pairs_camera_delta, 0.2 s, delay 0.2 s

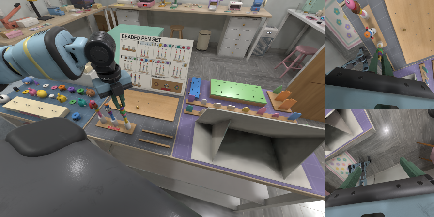R 542 164 72, 0 67 74, 87 37 -33, 110. L -163 -17 492, -1 67 74, 82 -42 39, 12. Base. Head 30 48. Camera 514, 0 -67 -74

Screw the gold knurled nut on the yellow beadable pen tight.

R: position x=+0 y=+0 z=+0 | L: position x=+0 y=+1 z=+1 rotation rx=-0.6 ry=+35.8 rz=+39.3 grip=-2 | base forward=+0 left=+0 turn_left=+0.0 | head pan=-0.1 tilt=+0.0
